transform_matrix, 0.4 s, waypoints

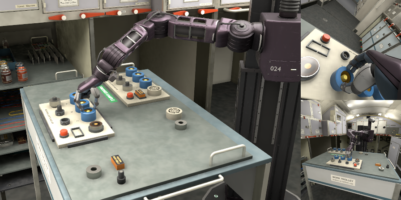R 301 -684 876, 0 0 -100, 28 -96 0, 33, tips 13 16 105, 20 61 105, 5 61 106, -8 34 56, -18 33 50. Base. Camera 1451 -289 1438, -90 -14 -41, -15 99 0
matrix: 0.960 0.282 0.002 0.301 0.282 -0.960 0.001 -0.684 0.002 0.000 -1.000 0.876; gripper: 0.033; thumb: 0.013 0.016 0.105; index: 0.020 0.061 0.105; middle: 0.005 0.061 0.106; ring: -0.008 0.034 0.056; little: -0.018 0.033 0.050
base: 0.000 0.000 0.000

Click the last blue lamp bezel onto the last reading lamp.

matrix: 0.959 0.282 0.001 0.301 0.282 -0.959 0.001 -0.686 0.002 -0.001 -1.000 0.864; gripper: 0.031; thumb: 0.013 0.018 0.104; index: 0.020 0.061 0.106; middle: 0.005 0.061 0.105; ring: -0.008 0.034 0.055; little: -0.018 0.032 0.050
